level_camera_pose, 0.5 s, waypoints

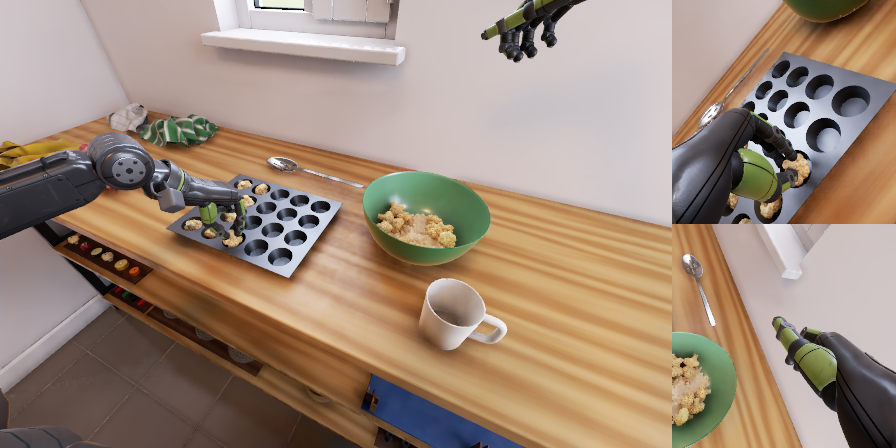R 288 102 461, 1 100 -1, -25 1 97, 0, tips 64 96 80, 23 81 105, 5 84 111, -13 78 105, -32 69 91. L -215 388 406, 0 100 -1, -70 -1 -71, 6, tips 14 -35 124, 24 -57 126, 6 -56 125, -11 -43 56, -22 -42 51. Base. Head 15 42. Camera 436, 0 67 74, 100 0 0
R572526365501600499475501597000t500500500i500500500m500500500r500500500l500500500 L446597351500600499430499429006t500500500i500500500m500500500r500500500l500500500 B500500500 E500500

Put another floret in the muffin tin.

R572525365500600500476500597000t500499499 L446599352500600499430499429015t500506500i500494500m500494500 B500499500 E499500
